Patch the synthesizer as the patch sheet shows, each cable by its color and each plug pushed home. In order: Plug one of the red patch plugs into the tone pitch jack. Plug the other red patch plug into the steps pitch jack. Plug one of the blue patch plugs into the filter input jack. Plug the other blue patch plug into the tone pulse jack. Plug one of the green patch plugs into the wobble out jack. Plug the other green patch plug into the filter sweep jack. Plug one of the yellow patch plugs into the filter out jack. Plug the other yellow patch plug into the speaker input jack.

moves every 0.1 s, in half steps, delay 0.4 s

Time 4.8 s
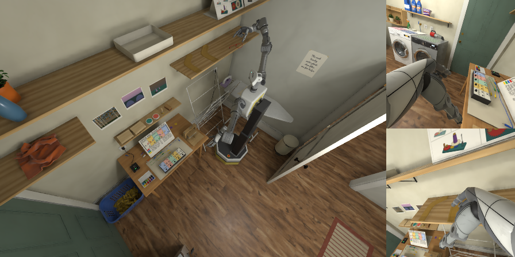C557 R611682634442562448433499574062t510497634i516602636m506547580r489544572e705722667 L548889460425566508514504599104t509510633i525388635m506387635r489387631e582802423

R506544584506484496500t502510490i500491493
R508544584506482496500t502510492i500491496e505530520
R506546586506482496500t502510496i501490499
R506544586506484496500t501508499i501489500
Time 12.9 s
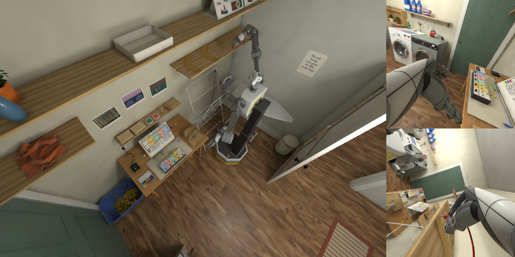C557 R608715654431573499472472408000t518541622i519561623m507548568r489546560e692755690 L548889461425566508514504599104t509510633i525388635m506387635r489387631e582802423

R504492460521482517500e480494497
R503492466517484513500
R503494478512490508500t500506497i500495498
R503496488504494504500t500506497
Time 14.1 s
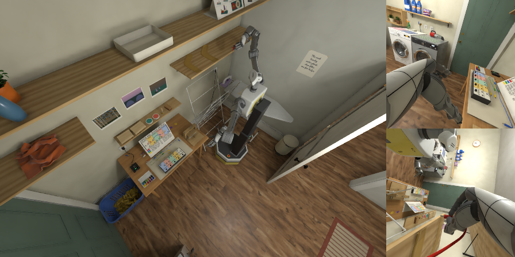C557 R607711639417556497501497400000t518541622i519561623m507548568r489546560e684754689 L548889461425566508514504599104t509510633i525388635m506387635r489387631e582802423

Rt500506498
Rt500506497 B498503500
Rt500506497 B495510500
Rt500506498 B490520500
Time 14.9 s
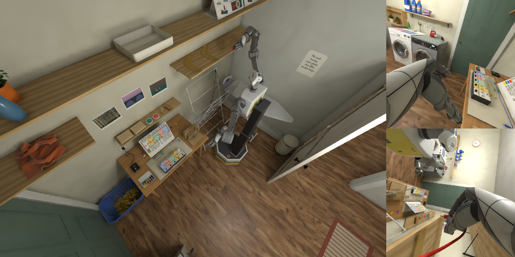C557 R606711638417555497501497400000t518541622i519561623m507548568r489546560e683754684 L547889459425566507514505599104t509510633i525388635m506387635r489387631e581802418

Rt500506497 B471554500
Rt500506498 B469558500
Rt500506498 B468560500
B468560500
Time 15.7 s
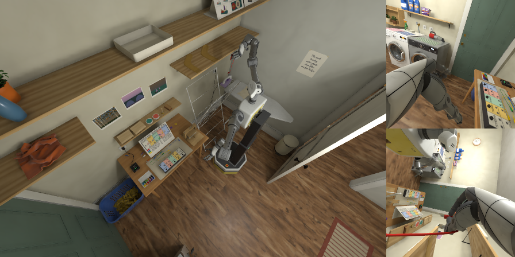C557 R594711594417555497501497400000t518541622i519561623m507548568r489546560e671754644 L535889415425566508514505599104t509510633i525388635m506387635r489387631e569802377

B481537500
B485529500
B489519500
Rt500506498i501494497 B494510500
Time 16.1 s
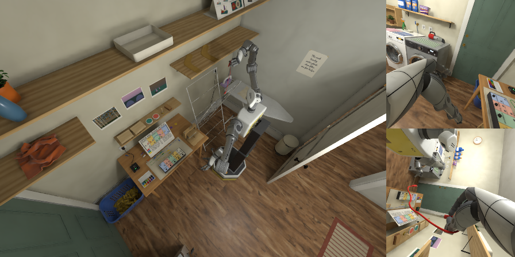C557 R585711564417556498501497400000t518541622i519561623m507548568r489546560e662754613 L526889386425566508514504599104t509510633i525388635m506387635r489387631e560802346

B499504500
Rt500507498i501493497 B500505500
Rt500507498 B500510500
B500517500
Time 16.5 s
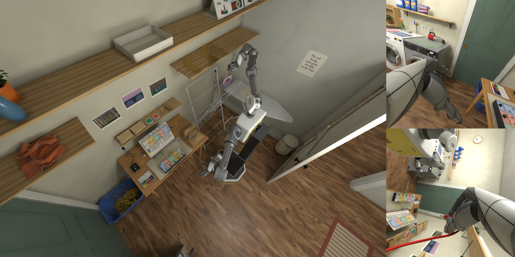C557 R581711553417556498501497400000t518541622i519561623m507548568r489546560e660754604 L523890375425566508514504599104t509510633i525388635m506387635r489387631e558802337

Rt500506498 B500522500
B500528500
B499533501
R502498498 B499538500
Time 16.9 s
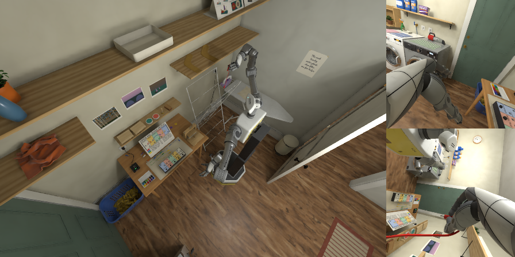C557 R581712553417555497501497400000t518541622i519561624m507548568r489546560e656754600 L521889373425566507514505599104t509510633i525388635m506387635r489387631e554802333

B500541500
B500546500
B499550500
B499554500
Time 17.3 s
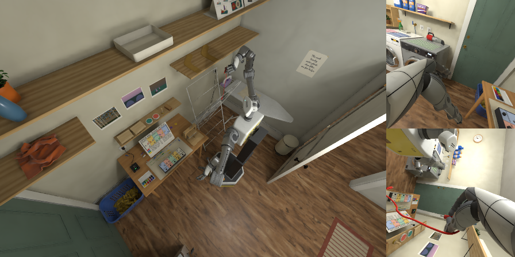C557 R572711543417555497501497400000t518541623i519561624m507548568r489546560e649754593 L513889364425566508514504599104t509510633i525388635m506387635r489387631e548802326

B499557500
B499560500
B499562500
B499564501
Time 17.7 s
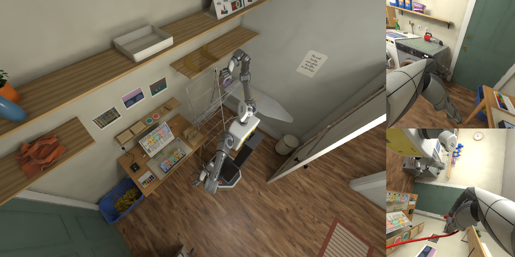C557 R557711527417555497501497400000t518541623i519561624m507548568r489546560e632754574 L498889348425566508514505599104t509510633i525388635m506387635r489387631e530802308

B499566501
B499567500
B499567500
B499567500
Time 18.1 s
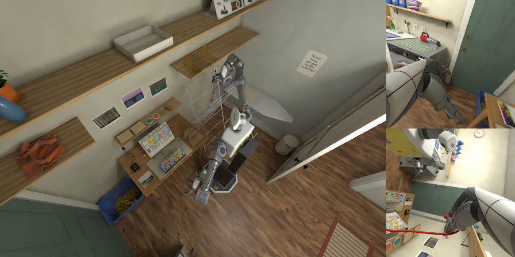C557 R538711507417555497501497400000t518541623i519561624m507548568r489546560e613754555 L480889329425566508514504599104t509510633i525388635m506387635r489387631e512802288

B499566500
B499565500
B499564500
B499563500
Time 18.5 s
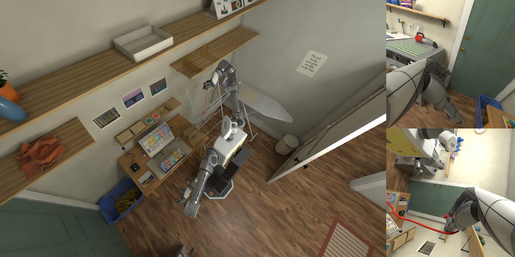C557 R518711486417556497502497400000t518541623i519561624m507548568r489546560e593754533 L460889307425566508514504599104t509510633i525388635m506387635r489387631e492802267

B499560500
B499557500
B499554501
B499551501
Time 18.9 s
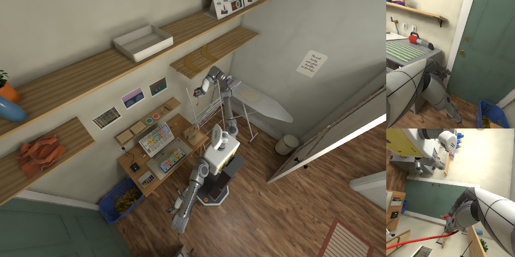C557 R499711465417556497501497400000t518541623i519561624m507548568r489546560e574754513 L440889287425566508514504599104t509510633i525388635m506387635r489387631e473802246

B500546500
B500542500
B500538500
B499533500
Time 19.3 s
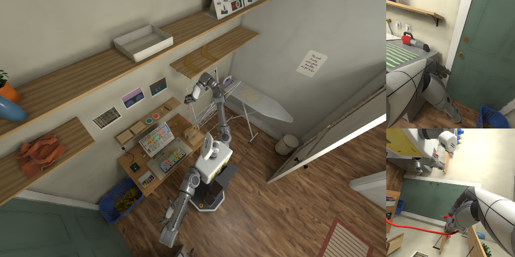C557 R481711447417556497502497400000t518541623i519561624m507548568r489546560e558754496 L423889268425566508514504599104t509510633i525388635m506387635r489387631e457802229

B499527500
B500522500
B500517500
B500512500
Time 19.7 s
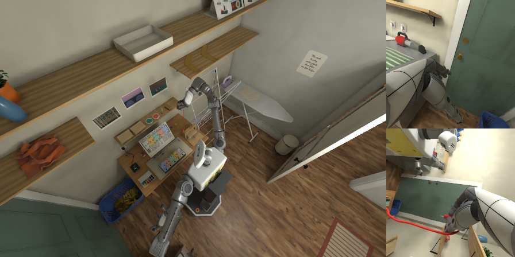C557 R469711434417556497502497400000t518541623i519561624m507548568r489546560e546754484 L411889256425566508514504599104t509510633i525388635m506387635r489387631e445802217

hold
hold
hold
hold
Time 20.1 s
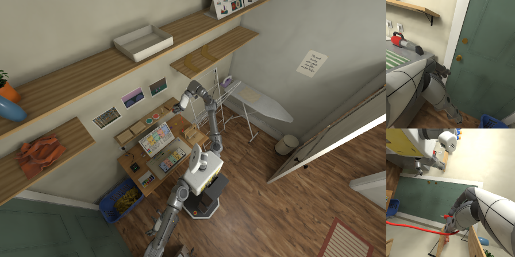C557 R464711428417556497502497400000t518541623i519561624m507548568r489546560e542754479 L406889250425566508514504599104t509510633i525388635m506387635r489387631e441802212

hold
hold
hold
hold
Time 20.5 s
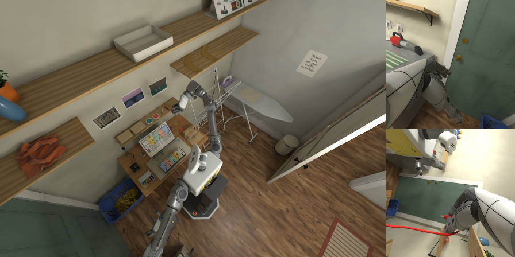C557 R463711428417555497502497400000t518541623i519561624m507548568r489546560e541754478 L405889249425566507514504599104t509510633i525388635m506387635r489387631e440802211

hold
hold
hold
hold
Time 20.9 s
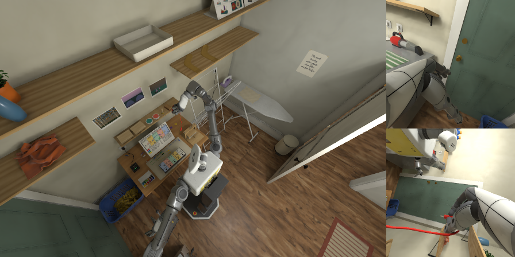C557 R463711427417556497502497400000t518541623i519561624m507548568r489546560e540754478 L405889249425566508514504599104t509510633i525388635m506387635r489387631e440802211

hold
hold
hold
hold
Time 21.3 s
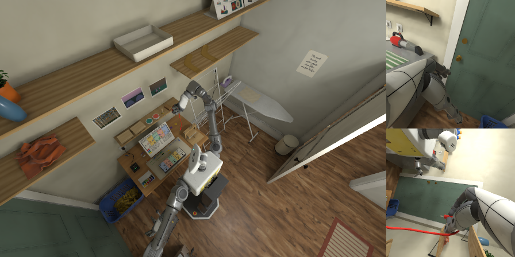C557 R463711428417556497502497400000t518541623i519561624m507548568r489546560e540754478 L405889249425566508514504599104t509510633i525388635m506387635r489387631e440802211

hold
hold
hold
hold
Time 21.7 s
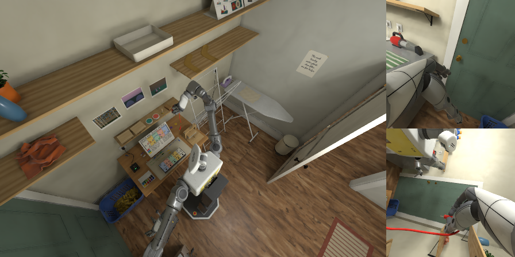C557 R463711427417556497502497400000t518541623i519561624m507548568r489546560e540754478 L405889249425566508514504599104t509510633i525388635m506387635r489387631e440802211

hold
hold
hold
hold
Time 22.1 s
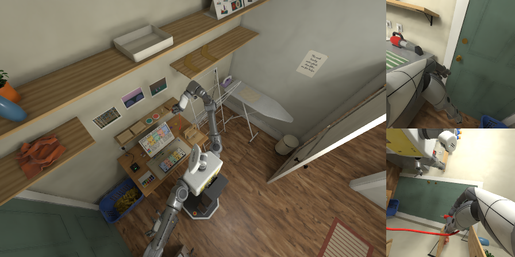C557 R463711427417556497502497400000t518541623i519561624m507548568r489546560e540754478 L405889249425566508514504599104t509510633i525388635m506387635r489387631e440802211

hold
hold
hold
hold
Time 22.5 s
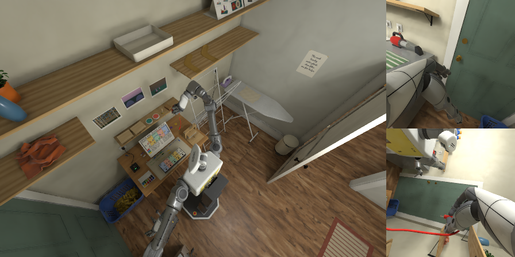C557 R463711427417556497502497400000t518541623i519561624m507548568r489546560e540754478 L405889249425566508514504599104t509510633i525388635m506387635r489387631e440802211

hold
R504502500 L502502500
R504508500e500510500 L502508500e500510500
R504518500e498520500 L504516500e498518500
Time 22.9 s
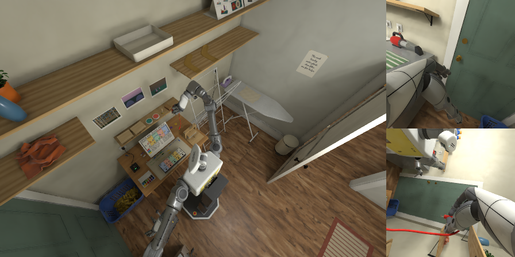C557 R463711427417556497502497400000t518541623i519561624m507548568r489546560e540754478 L405889249425566508514504599104t509510633i525388635m506387635r489387631e440802211

R504528498e498530500 L504526500e498528500
R504536498e500536500 L502536500e500538500
R504544500e502544502 L502544498e502546500
R506548500e502548504 L502548498e504550500
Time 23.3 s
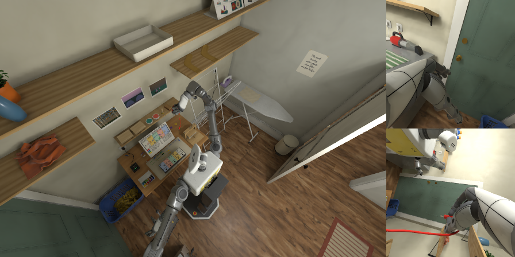C557 R463713427417556497502497400000t518541623i519561624m507548568r489546560e541756478 L405891249425566508514504599104t509510633i525388635m506387635r489387631e440805211

R506544500e500544502 L502544500e502546500
R504538500e498540500 L504538500e500540500
R504536498e498538500 L504536500e500538500
R504536498e500536500 L502536500e500538500
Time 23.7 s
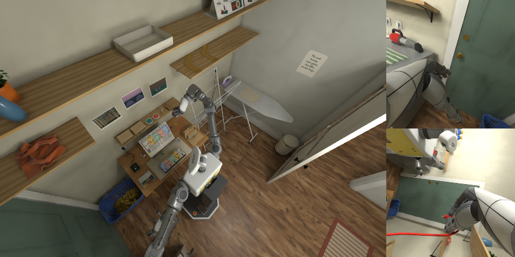C557 R463722427417556497502497400000t518541623i519561624m507548568r489546560e541765478 L405900249425566508514504599104t509510633i525388635m506387635r489387631e440814211

R504536500e500536500 L502534498e500536500
R504534500e498536500 L502534498e498536500
R504534500e498536500 L502534500e498536500
R504536500e500538500 L502534500e500538500
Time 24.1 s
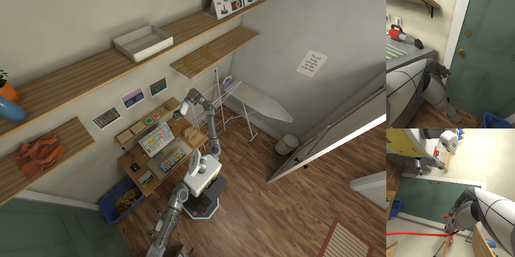C557 R463731427417555497502497400000t518541623i519561624m507548568r489546560e541774479 L405909249425566508514504599104t509510633i525388635m506387635r489387631e440823211

R504536498e500538500 L502536500e500538500
R504536498e498538500 L504536500e500538500
R504536498e498538500 L504536500e500538500
R504536500e500538500 L502534500e500538500
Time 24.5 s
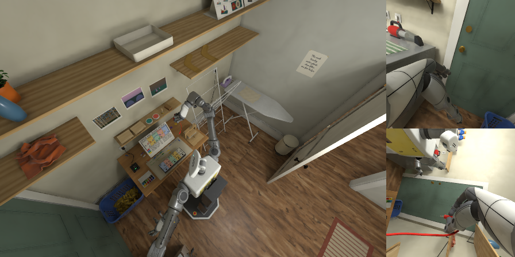C557 R463739427417556497502497400000t518541623i519561624m507548568r489546560e541782479 L405917249425566508514504599104t509510633i525388635m506387635r489387631e440831211

R506534500e500536498 L502534500e498536500
R506538500e498540498 L502538500e498538500
R504542500e498544500 L502542498e500544500
R502542500e498544500 L502542498e500542500
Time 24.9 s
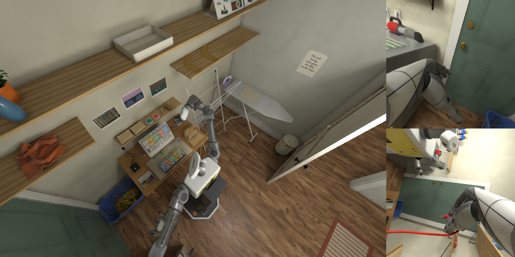C557 R463747427417556497502497400000t518541623i519561624m507548568r489546560e541790479 L405925249425566508514504599104t509510633i525388635m506387635r489387631e440839211

R504542500e500542500 L502540500e498542500
R504540500e500542500 L502540500e498542500
R504540500e498542500 L502540500e500542500
R504540498e498542500 L504540500e500542500
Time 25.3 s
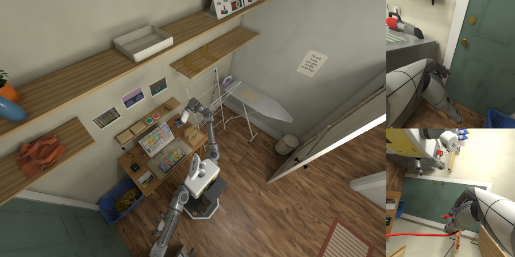C557 R463756427417556497502497400000t518541623i519561624m507548568r489546560e541799478 L405934249425566508514504599104t509510633i525388635m506387635r489387631e440848211

R504538498e498540500 L502538500e498540500
R504534500e498536498 L502532500e498536500
R504526500e496530496 L502524500e494526502
R504514500e496522498 L502516500
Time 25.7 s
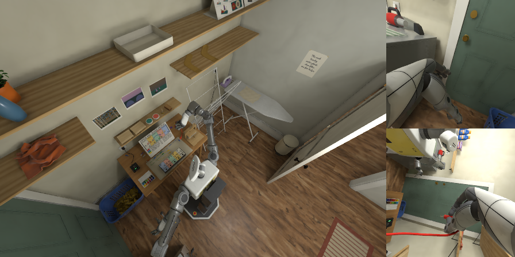C557 R463765427417556497502497400000t518541623i519561624m507548568r489546560e541808478 L405943249425566508514504599104t509510633i525388635m506387635r489387631e440857211

Re498508500 L502506500
hold
hold
hold
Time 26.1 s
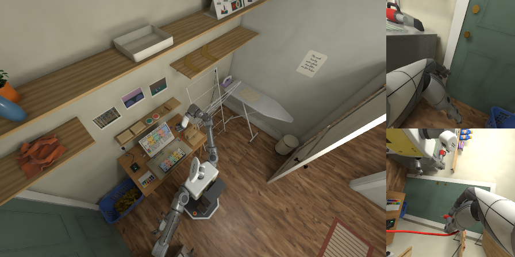C557 R463772427417556497502497400000t518541623i519561624m507548568r489546560e540815478 L405950249425566507514504599104t509510633i525388635m506387635r489387631e439863211

hold
R497522512
R489546526
R482564541500498498500
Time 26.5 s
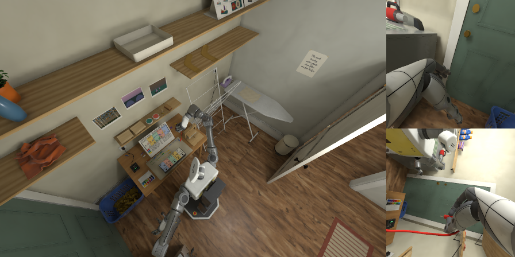C557 R463772427417555497502497400000t518541623i519561624m507548568r489546560e540815478 L405950249425566508514504599104t509510633i525388635m506387635r489387631e440863211

R478578549
R474584551500496498500e511562518
R476584549
R476584549502498498500
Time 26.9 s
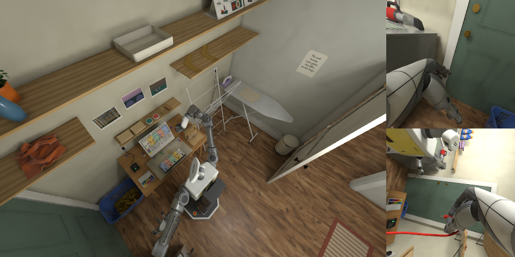C557 R461778431417556497502497400000t518541623i519561624m507548568r489546560e541822481 L405950249425566508514504599104t509510633i525388635m506387635r489387631e439863211

R476584549502498498500t501508497i502492497
R476584549500498498500t500507497i501493497
R476584549500498498500t501507497e506556508
R474584549502498498500t501508497e506548504
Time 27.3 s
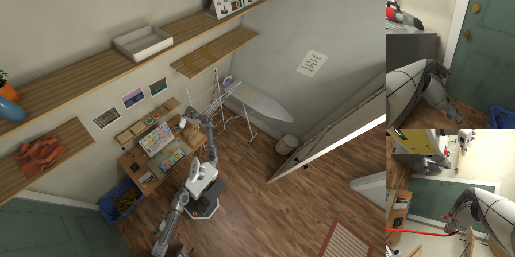C557 R455795441418556495504497400000t518541623i519561624m507548568r489546560e543832484 L405950249425566508514504599104t509510633i525388635m506387635r489387631e439863211

R476584549502498498500t501508497
R476586547500498498500t500507497
R476586545500498498500t501508497i502492496
R480590539502498496500t501507497i501494497
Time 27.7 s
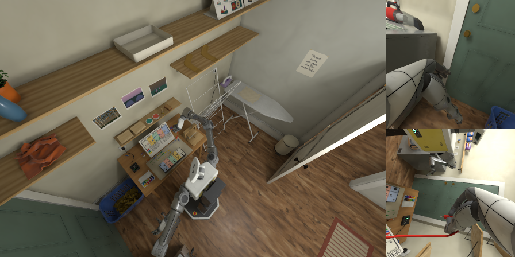C557 R449815453418557494506497400000t518541623i519561624m507548568r489546560e544848486 L405950249425566508514504599104t509510633i525388635m506387635r489387631e439863211

R483592531502498496500t501508497i502492496
R487596523502496498500t501510496i501491495e506548496
R489598518t501508497i501492496
R494596508500498498500t501510496i501491495
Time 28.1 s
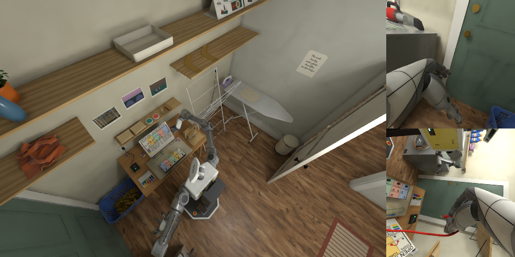C557 R443835463419559492508497400000t518541623i519560624m507548568r489546560e544860486 L405950249425566508514504599104t509510633i525388635m506387635r489387631e439863211

R496592500500498498500t501508497i502492497
R496584494502498498500t501508497i502493497
R494578490502498498500t501507497i501494497
R493570486500498498500t501508497i501493496e504534492
